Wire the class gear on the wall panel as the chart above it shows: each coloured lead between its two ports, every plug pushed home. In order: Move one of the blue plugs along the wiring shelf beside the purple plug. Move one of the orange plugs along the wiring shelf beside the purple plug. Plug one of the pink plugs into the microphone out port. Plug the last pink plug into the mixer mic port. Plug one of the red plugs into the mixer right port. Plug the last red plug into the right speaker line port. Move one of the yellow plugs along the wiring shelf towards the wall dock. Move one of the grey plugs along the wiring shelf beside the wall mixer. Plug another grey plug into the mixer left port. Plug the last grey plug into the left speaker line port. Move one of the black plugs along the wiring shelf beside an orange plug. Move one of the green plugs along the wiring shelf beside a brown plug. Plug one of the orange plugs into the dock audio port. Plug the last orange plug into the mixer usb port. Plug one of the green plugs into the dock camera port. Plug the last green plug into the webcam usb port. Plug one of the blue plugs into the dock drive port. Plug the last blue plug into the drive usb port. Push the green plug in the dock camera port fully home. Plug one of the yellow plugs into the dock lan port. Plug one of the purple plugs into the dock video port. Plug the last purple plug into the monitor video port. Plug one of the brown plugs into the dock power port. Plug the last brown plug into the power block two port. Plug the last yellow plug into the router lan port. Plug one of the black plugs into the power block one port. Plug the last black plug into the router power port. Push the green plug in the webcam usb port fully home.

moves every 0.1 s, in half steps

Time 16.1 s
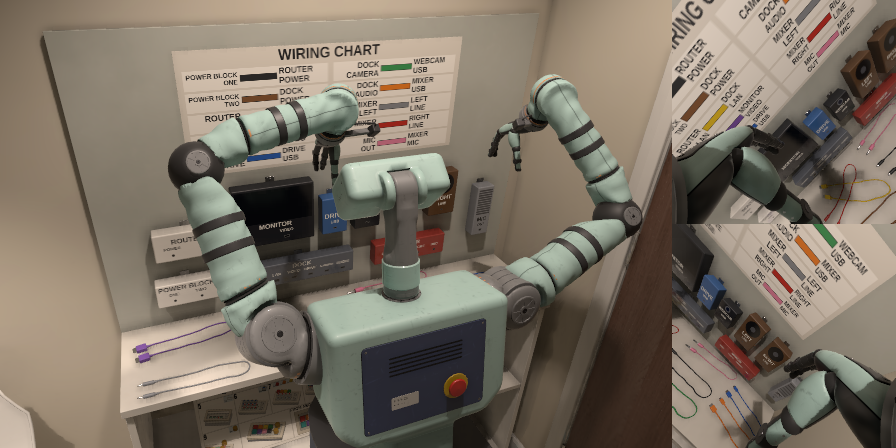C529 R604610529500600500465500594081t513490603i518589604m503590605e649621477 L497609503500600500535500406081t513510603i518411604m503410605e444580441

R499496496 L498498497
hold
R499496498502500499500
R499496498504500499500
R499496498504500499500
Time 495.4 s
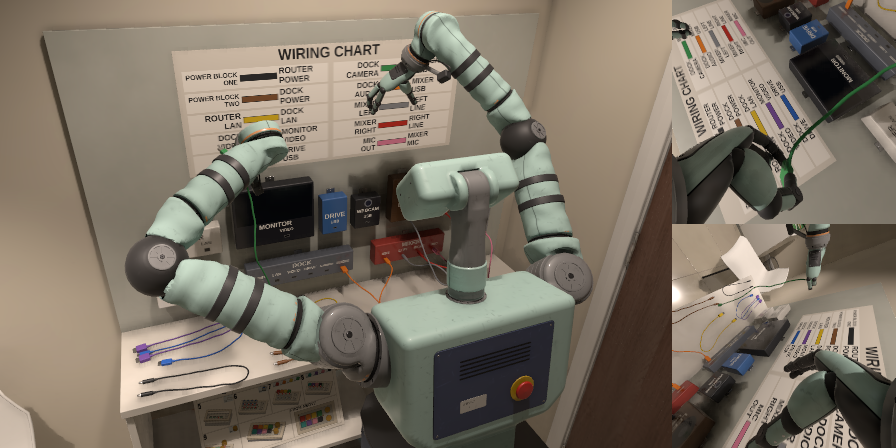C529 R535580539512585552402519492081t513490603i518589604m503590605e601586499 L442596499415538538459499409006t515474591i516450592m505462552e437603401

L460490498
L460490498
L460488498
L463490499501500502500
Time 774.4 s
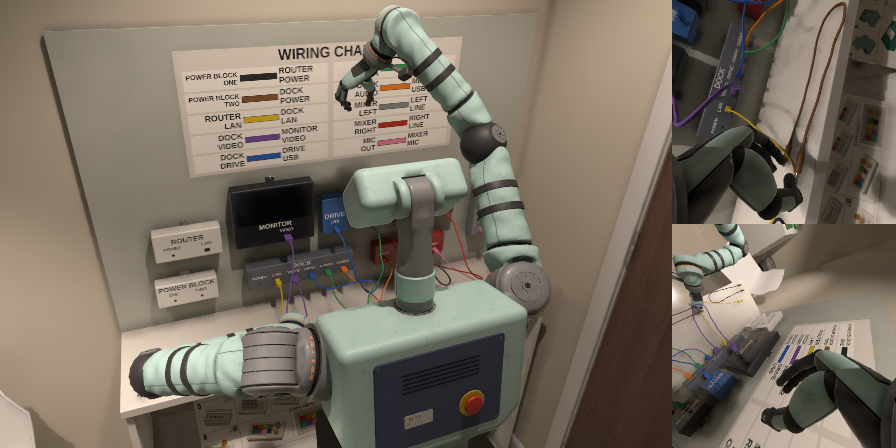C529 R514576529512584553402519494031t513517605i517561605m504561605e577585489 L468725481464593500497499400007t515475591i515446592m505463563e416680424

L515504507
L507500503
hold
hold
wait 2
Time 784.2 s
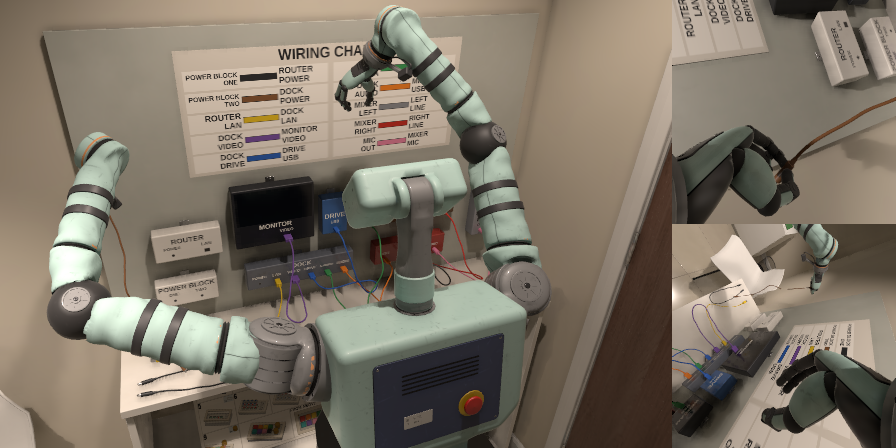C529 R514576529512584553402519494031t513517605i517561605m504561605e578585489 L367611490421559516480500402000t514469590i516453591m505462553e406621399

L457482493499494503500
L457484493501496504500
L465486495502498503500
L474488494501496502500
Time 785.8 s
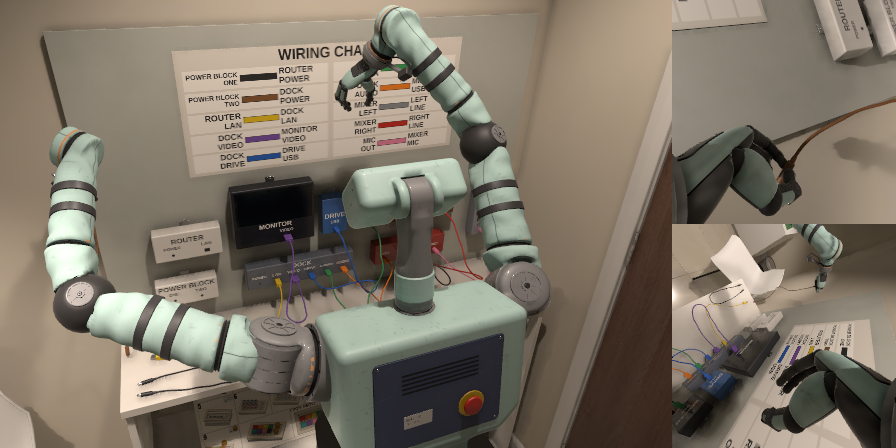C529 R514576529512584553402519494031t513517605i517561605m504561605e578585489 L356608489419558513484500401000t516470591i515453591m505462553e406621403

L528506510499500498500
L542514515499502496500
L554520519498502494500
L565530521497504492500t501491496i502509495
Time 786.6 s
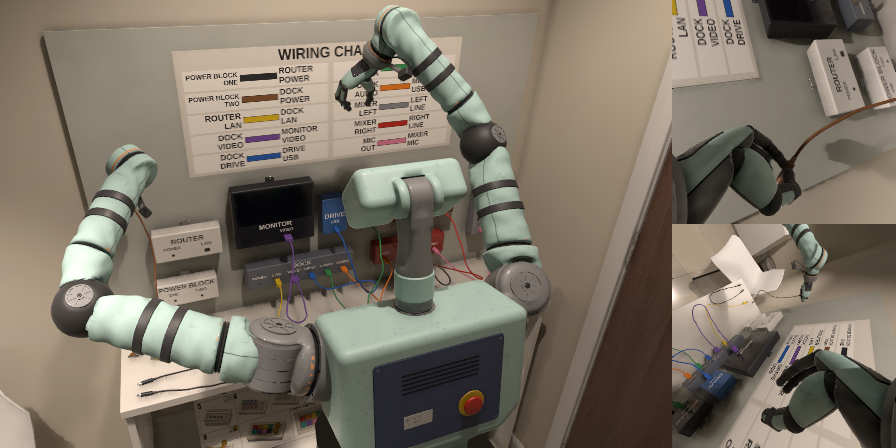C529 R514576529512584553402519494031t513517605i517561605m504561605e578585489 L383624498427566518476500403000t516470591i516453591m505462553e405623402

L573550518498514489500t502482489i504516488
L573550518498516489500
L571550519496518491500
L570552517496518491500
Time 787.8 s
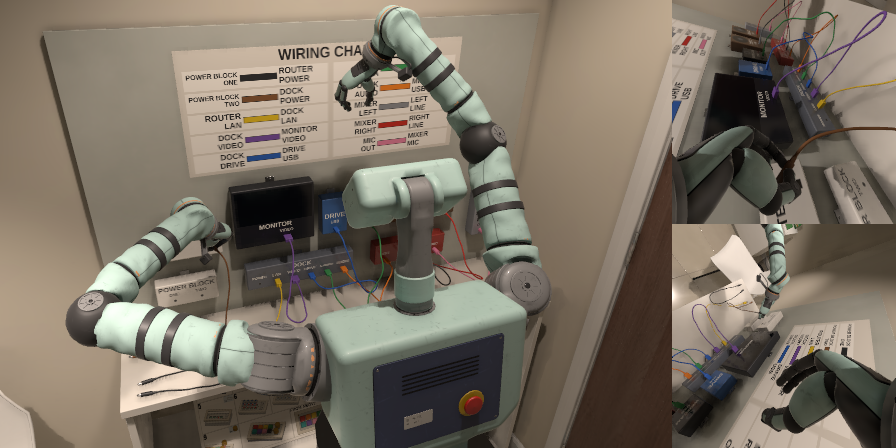C529 R514576529512584553402519494031t513517605i517561605m504561605e577585489 L428663511458582539431499428000t516469590i516453591m505462553e404635410

L563560517490532490500
L562560520489530491500t501485491i504515489
L562560520489530491500t500489494i502511493m500500499
L560562520489530491500t500493496i502508495
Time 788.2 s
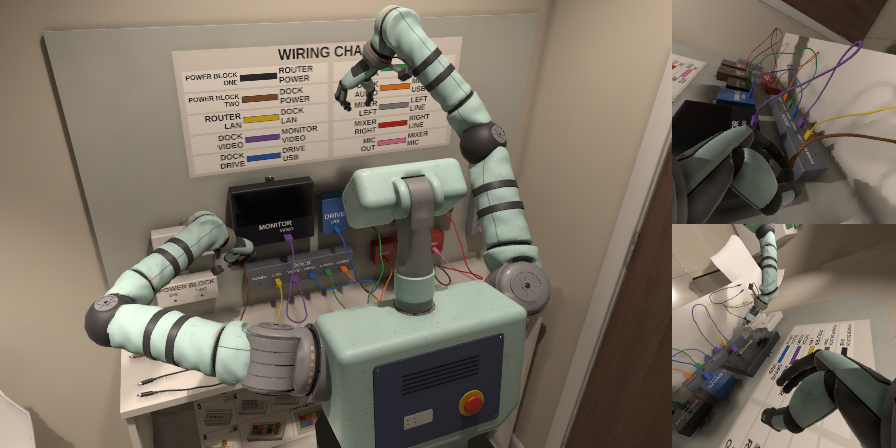C529 R514576529512584553402519494031t513517605i517561605m504561605e577585489 L442678515474588539416499446000t516469590i516453591m505462552e405643419

L556562522487528492500t500493497
L547564523487524492500t500492496i501509494
L537564523488520494500t501489495i500511493e524538549
L524556520489514495500t502487493i500512491m500500501
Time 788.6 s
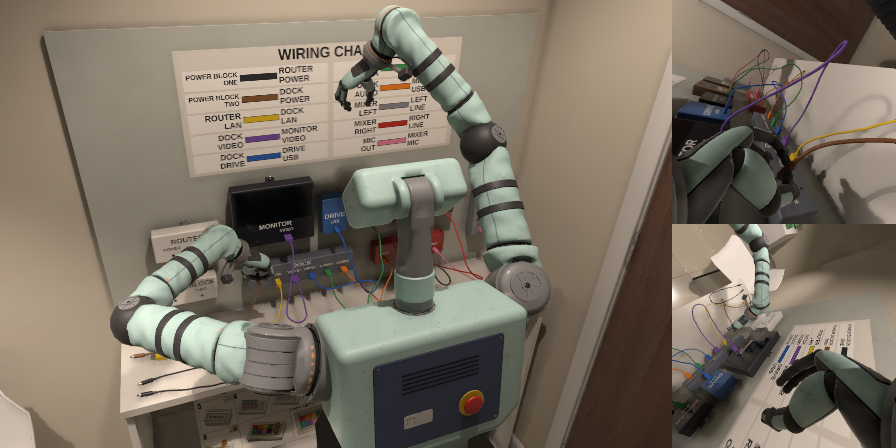C529 R514576529512584553402519494031t513517605i517561605m504561605e577585489 L451693521485593534408499462000t514469590i519453591m505462552e410653430

L516542516492508496500t503486492i499513490
L510532510493504497500t504484491i501515489
L507522507496504501500t504485492
L505510504t502490495i502511493m500500499
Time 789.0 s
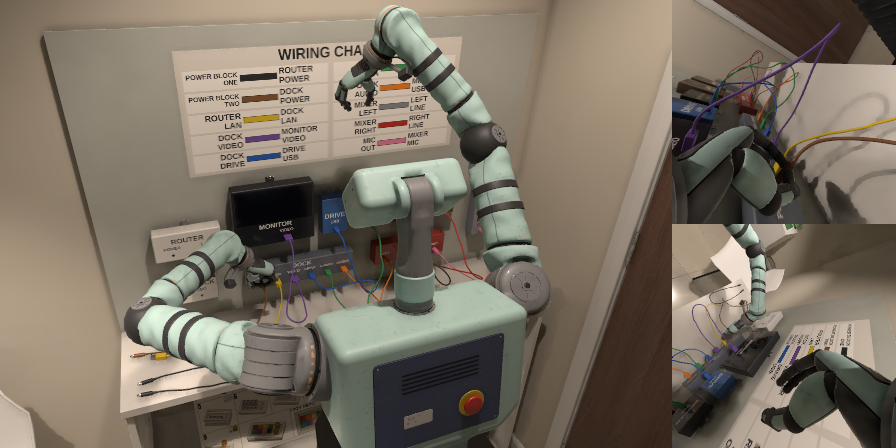C529 R514576529512584553402519494031t513517605i517561605m504561605e578585489 L453700523488595530406499466000t515469590i516453591m505462553e413657435

L503500501500500500500t501493497i501508495
Li501508495
hold
Lm500500501
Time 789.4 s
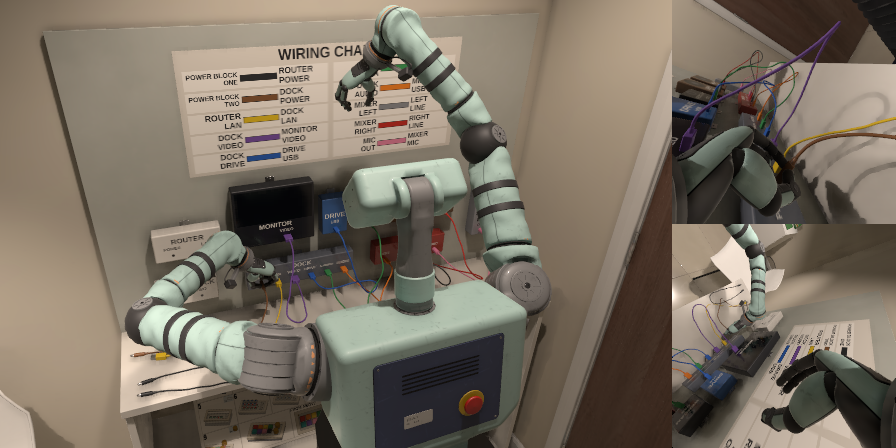C529 R514576529512584553402518494031t513517605i517561605m504561605e578585489 L453700523488595530406499466000t515470590i515453591m505462552e413658435

hold
hold
hold
hold
L498514508500498500500
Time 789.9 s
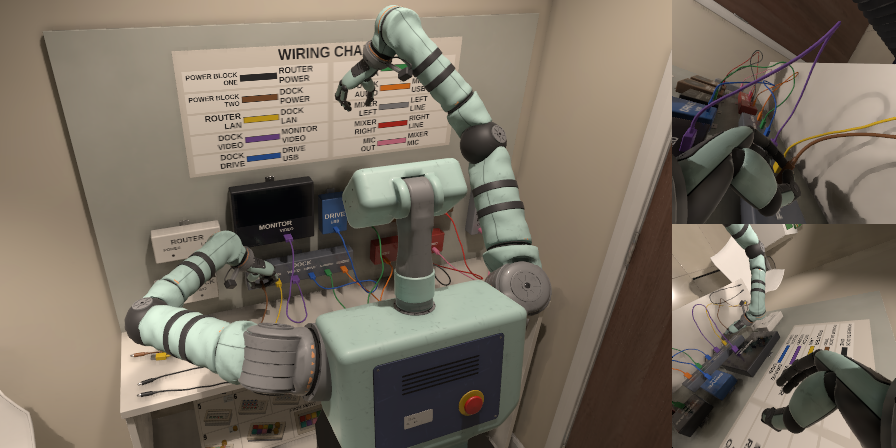C529 R514576529512584553402519494031t513517605i517561605m504561605e578585489 L453700523488595530406499466000t515470590i515453591m505462553e413658435

L496532515499498498500
L497534514501498497500t501491496i502509494
L498524511t501489495i502511493
L498512511t501490496i502510494
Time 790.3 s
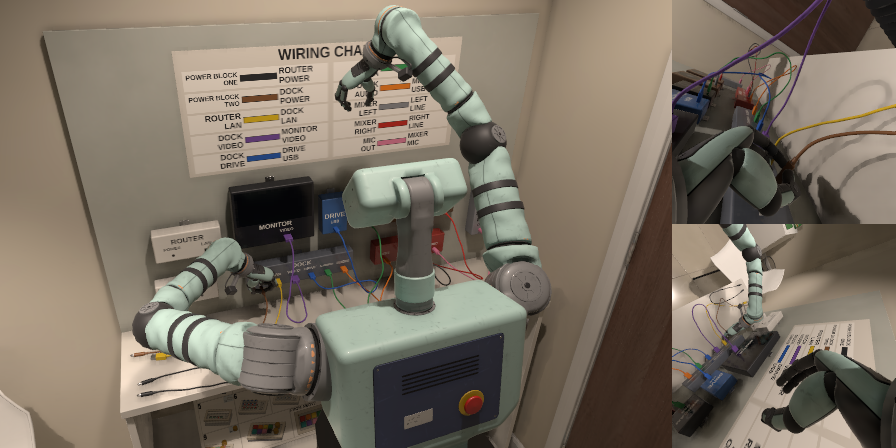C529 R514576529512584553402519494031t513517605i517561605m504561605e578585489 L452707527489595530407501464000t515470590i516453591m505462553e416662437

L498506511t501493497i501508495
L498502508
L499498506
L499498503
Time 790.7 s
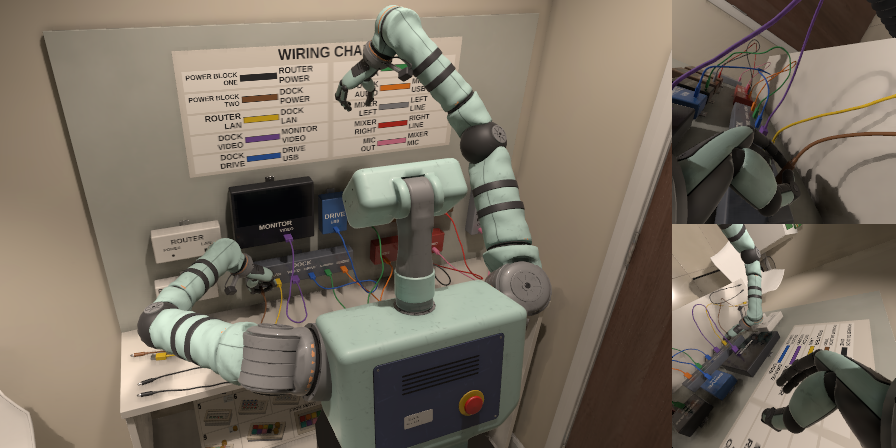C529 R514576529512584553402518494031t513517605i517561605m504561605e578585489 L451709529489595530407501464000t515470591i515453591m505462553e417663439

hold
hold
hold
L503498501
L504500502498498501500
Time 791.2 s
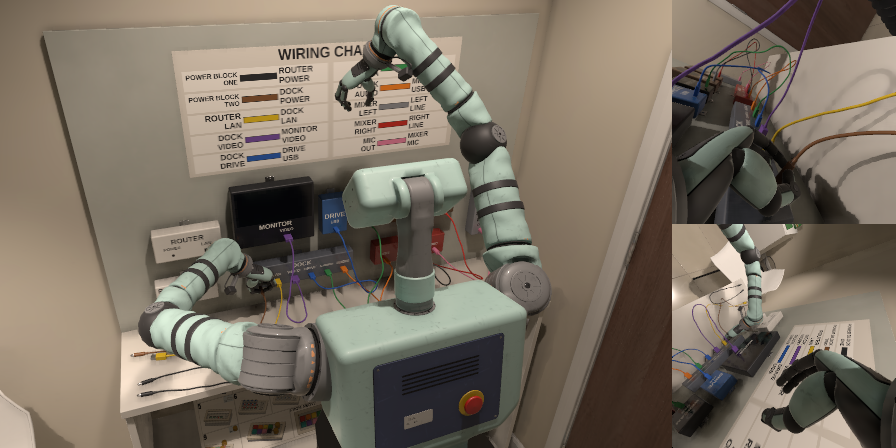C529 R514576529512584553402519494031t513517605i517561605m504561605e578585489 L451709529489595530407501464000t515470591i515453591m505462553e417663440

hold
L503498501
hold
L502498499
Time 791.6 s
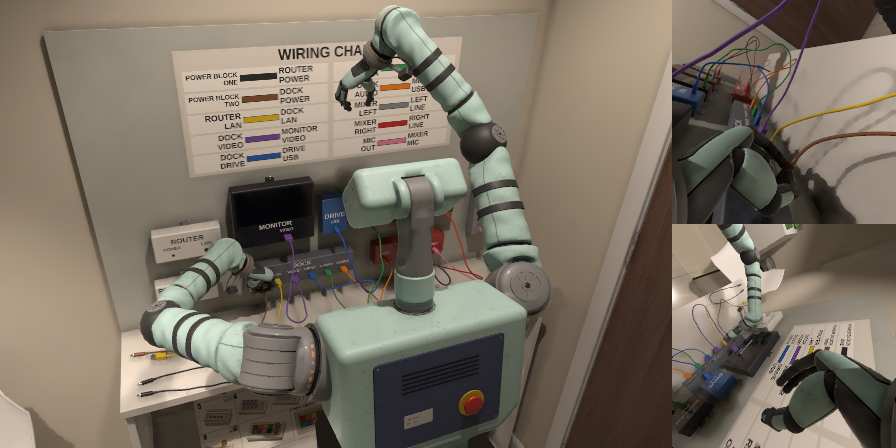C529 R514576529512584553402519494031t513517605i517561605m504561605e578585489 L452710530489595529407500464000t515470591i515453591m505462553e418663440

hold
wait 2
L502496499
L501496502500502500500
L499496503
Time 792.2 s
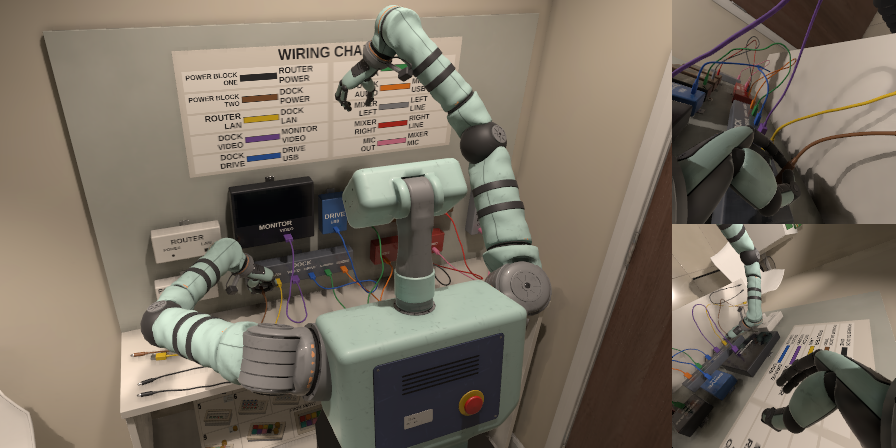C529 R514576529512584553402519494031t513517605i517561605m504561605e578585489 L451710530489595529407500464000t515470591i515453591m505462553e418663441

L499496503
L499494503
Lt501492496i502509494
L501496502t501490495i502511493
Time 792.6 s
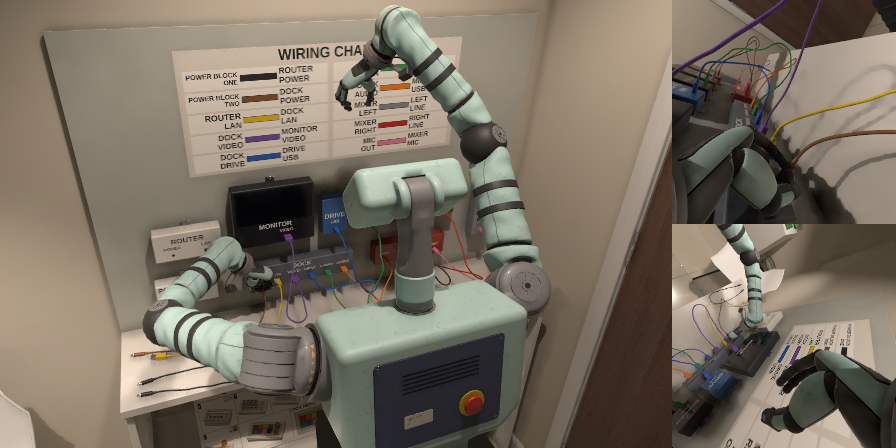C529 R514576529512584553402518494031t513517605i517561605m504561605e578585489 L451709531489595529407500464000t515470590i515453591m505462553e419663441

Lt502488494i503513492
Lt502486493i503514490
Lt502484491i503515488
Lt502483490i504517487
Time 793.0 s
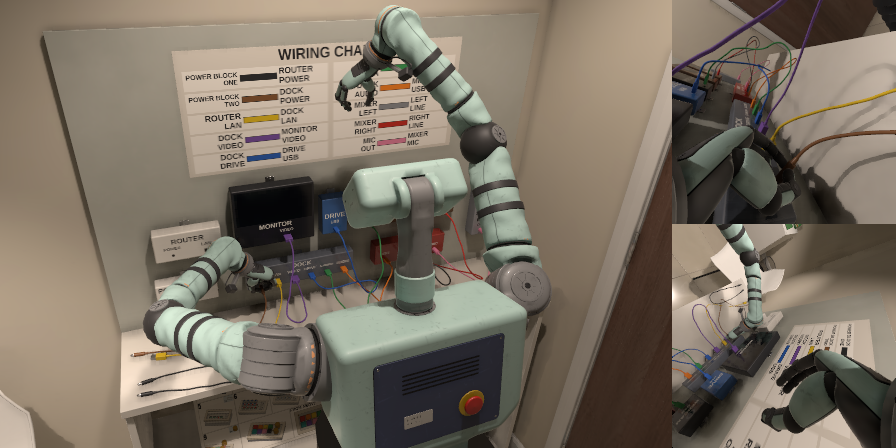C529 R514576529512584553402518494031t513517605i517561605m504561605e577585489 L451710531489595529407500464000t516469590i515453591m505462553e419663442

hold
hold
hold
L501494497t501486492i503515489
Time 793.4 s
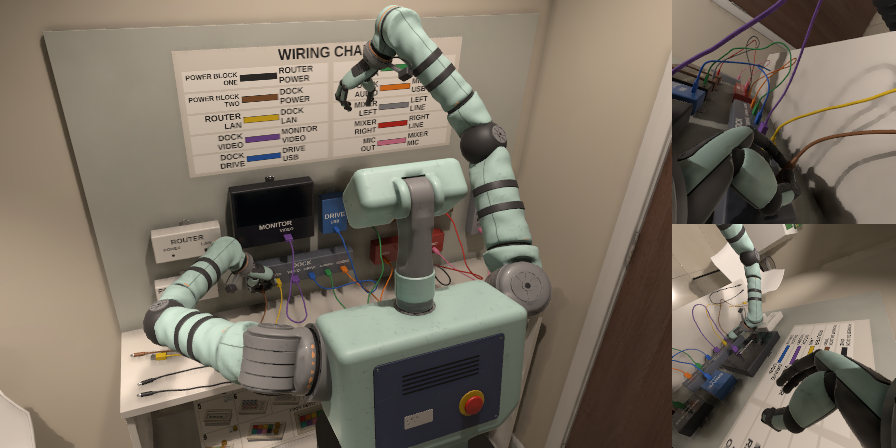C529 R514576529512584553402518494031t513517605i517561605m504561605e578585489 L451710531489595529407500464000t516469590i516453591m505462553e419663442

L501492497502500499500t501489494i503512491
L501490497503500501500t500491496i502510493
L499490498t500492497i502509494
L499490498503502501500t500493497
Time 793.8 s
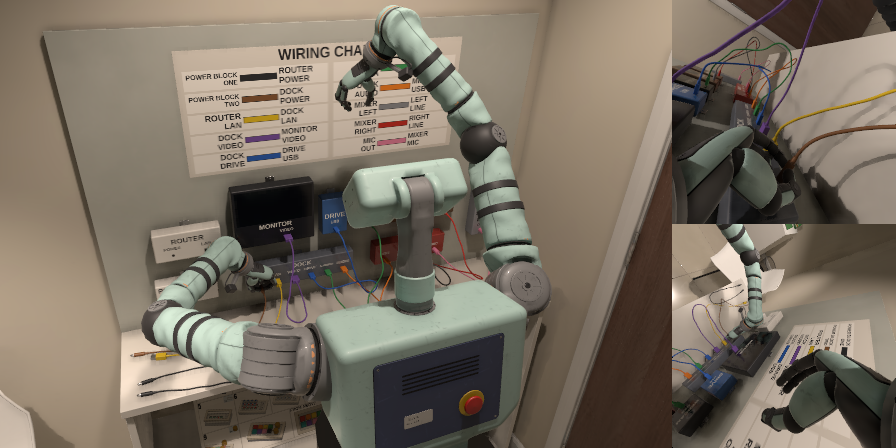C529 R514576529512584553402518494031t513517605i517561605m504561605e578585489 L451709531489595530407500465000t516469590i516453592m505462553e418663441

L500490500504502502500t500494497i500508494
L502490499503500501500i498507495
Lt500494497
Li501507496
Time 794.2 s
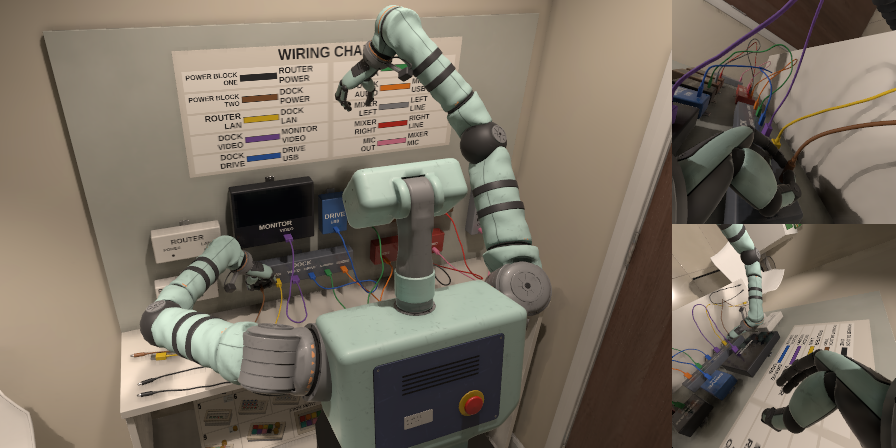C529 R514576529512584553402518494031t513517605i517561605m504561605e578585489 L451707531489594532406501465001t515471591i515453591m505462553e418663440

hold
hold
hold
L502496499501500502500t501489494i503511493m500501501
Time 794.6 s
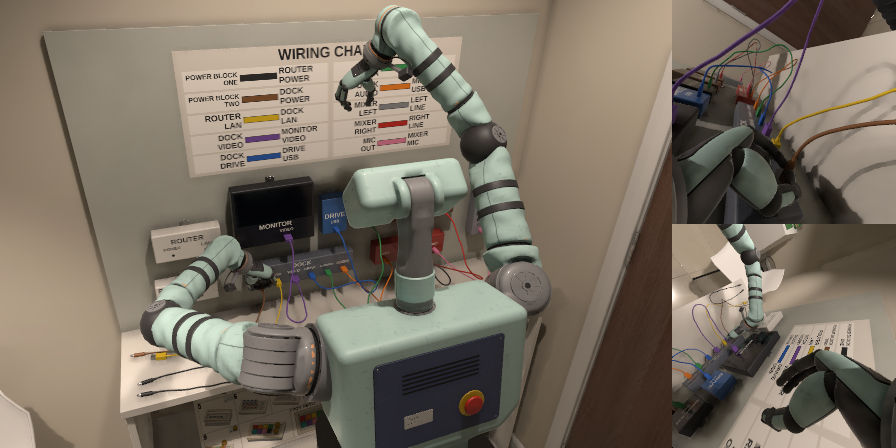C529 R514576529512584553402518494031t513517605i517561605m504561605e578585489 L451707531489594532406501465001t516471591i515453591m505462553e418663440

Lt502483490i504516489
L503496498503500501500t502481489i504517488
Li504517487
L500496500t501483490i504516489m500500499
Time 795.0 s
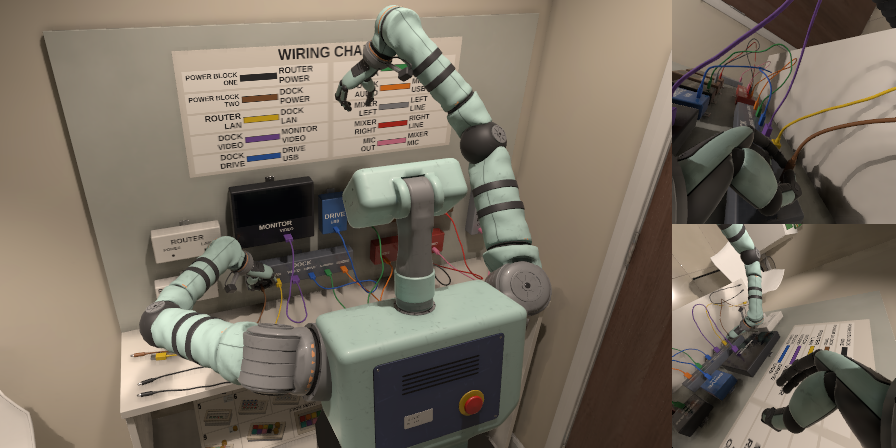C529 R514576529512584553402518494031t513517605i517561605m504561605e578585489 L451707531488594533406501465000t516470591i515453592m505463554e417663440

Lt500487493i503513492
L500498500t500490495i502510494m500499498
Lt500488493i503512492m500499499
L501498502t500486492i503513491
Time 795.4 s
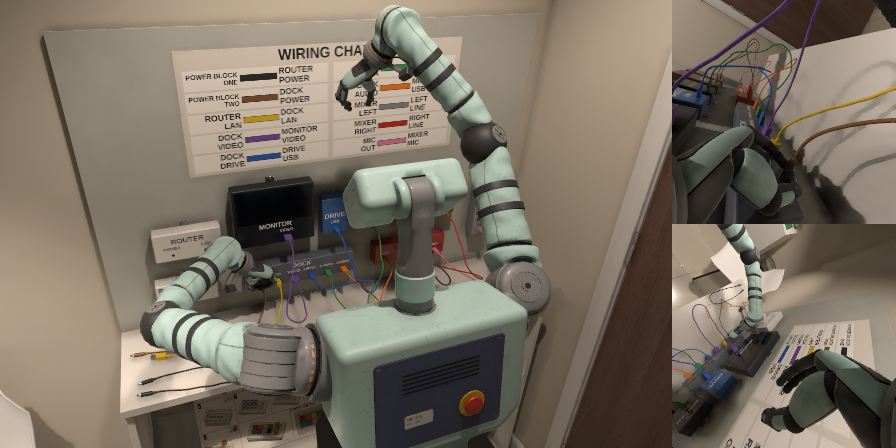C529 R514576529512584553402518494031t513517605i517561605m504561605e578585489 L451708531488594533406501465000t516470591i515453592m505462552e418663440

L502496503t500485491i503515490
L501494502t501483489i504516488
L498494501t501481488i504517487
hold
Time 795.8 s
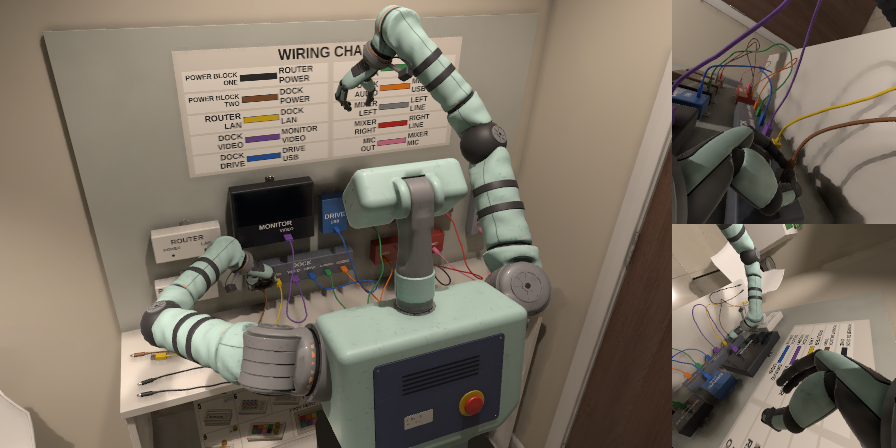C529 R514576529512584553402518494031t513517605i517561605m504561605e577585489 L451707532488594533406501465000t517470591i516453591m505462552e418663440

hold
Lt500481488
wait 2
Lt501479486i505519485
L497496499503500501500t501479485
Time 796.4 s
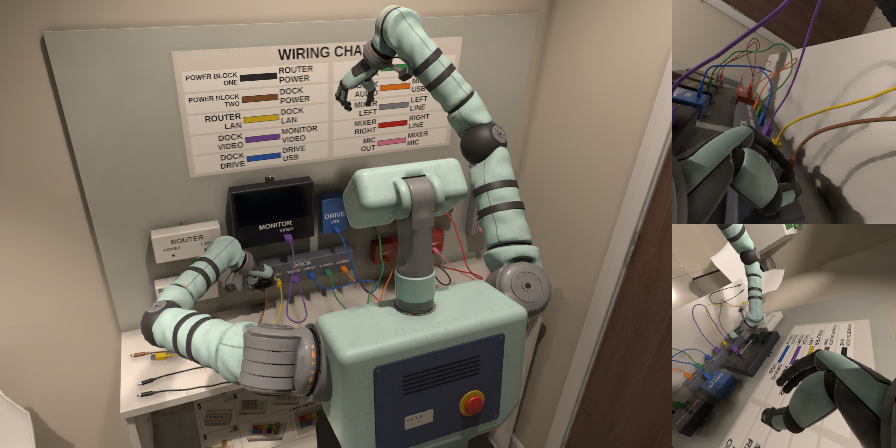C529 R514576529512584553402518494031t513517605i517561605m504561605e577585489 L451707532488594533406501466000t517470591i516453591m505462552e418663440

L496496501504500502500
L493496505
L492496506
L492496506
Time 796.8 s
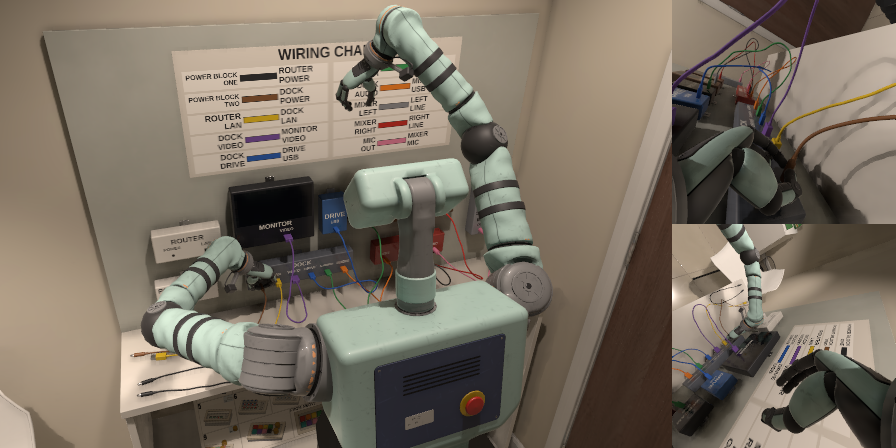C529 R515576529512584553402518494031t513517605i517561605m504561605e577585489 L451707532488593535406500466000t517470591i515453591m505462552e418664440

L491496508
L490496510
L490496510
L490498510
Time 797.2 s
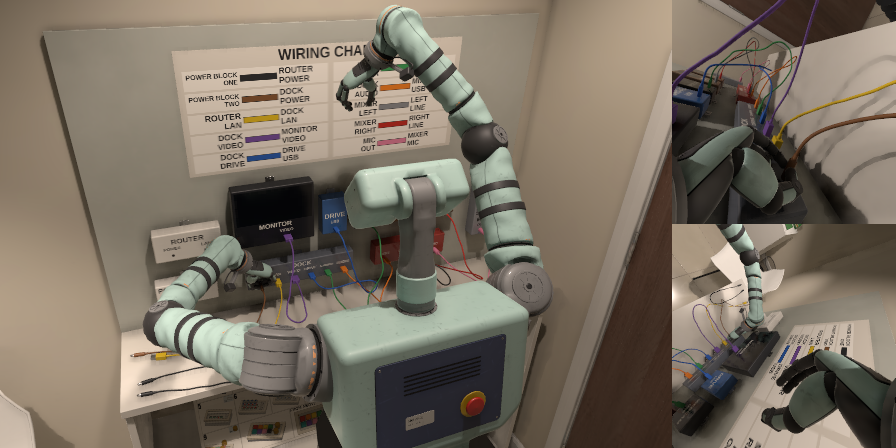C529 R515576529512584553402518494031t513517605i517561605m504561605e577585489 L450707533488593535406500466000t518470591i515452591m505462552e419664441

L491498508
hold
hold
hold
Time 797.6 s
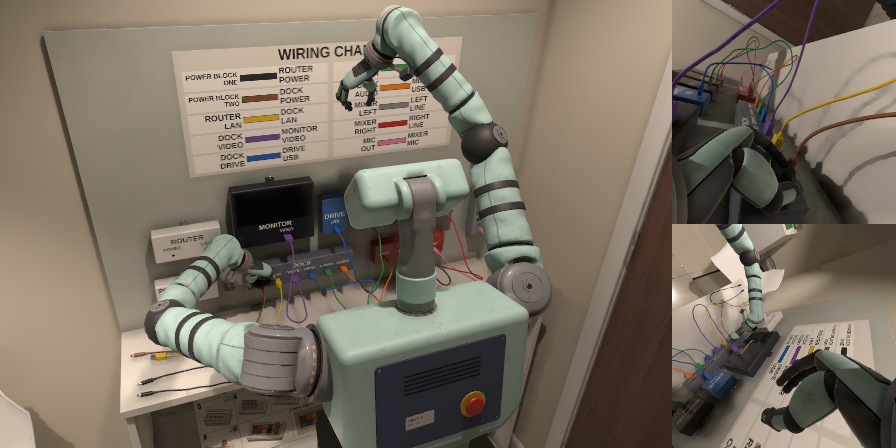C529 R515576529512584553402518494031t513517605i517561605m504561605e577585489 L450707534488593535406500466000t518470591i515453591m505462552e419664442

L497498499t499484490i504516489
L503496493500500500500t499494497i501506497
Lt500501500i500499500
L503496493
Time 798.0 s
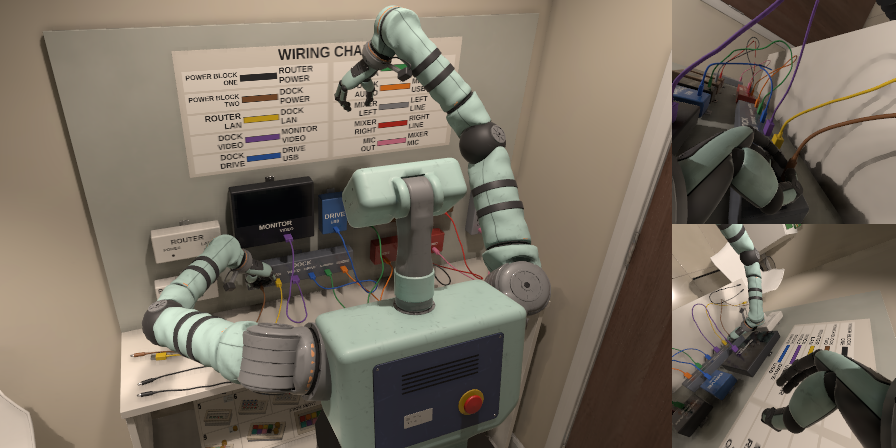C529 R514576530512584552402519494031t513517605i517561605m504561605e577585489 L450707533488593535406500466001t518470591i515452592m505462552e418663441

L504486492t501502500i500498500
L506472488t501503500i500498500
L506460481500498500500t499505500i499496500m500501502
L503452473502494499500t497503500i499496500m500501505
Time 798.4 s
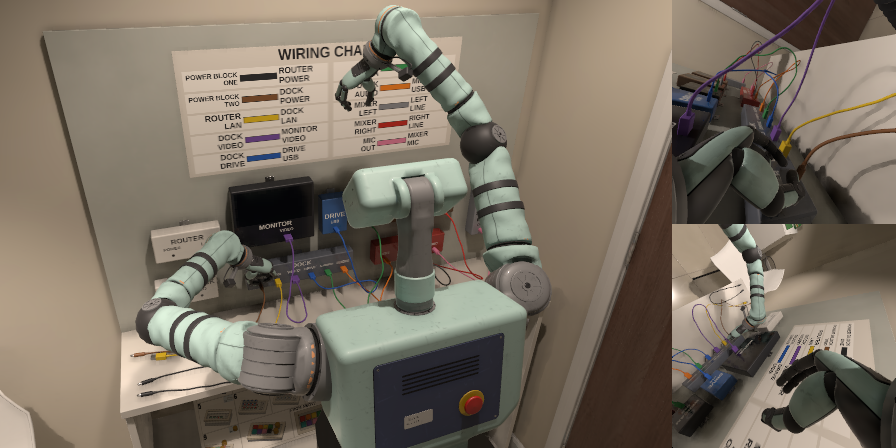C529 R514576529512584553402518494031t513517605i517561605m504561605e578585489 L451702531487593535406500465005t519473591i515450592m505462552e416661439

L496440459504486502500t497502499e470460463
L487432446505478504500t497500499m500500505e462448448
L478432440507474503500m500500505
L469442441505470504500m500500505
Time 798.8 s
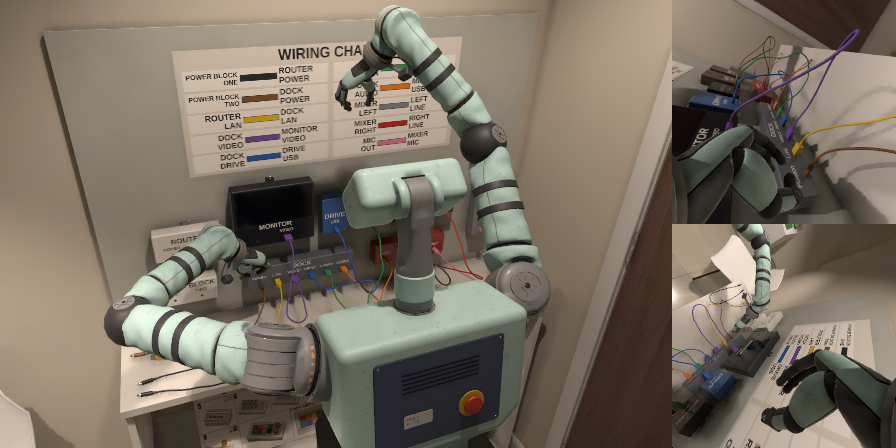C529 R514576529512584553402518494031t513517605i517561605m504561605e578585489 L446687519479591536414500449007t515474590i515447592m505463559e408651427

L455458449503468505500m500500502
L443472456502468503500m500500502
L440478459502466503500
L441478460503466505500
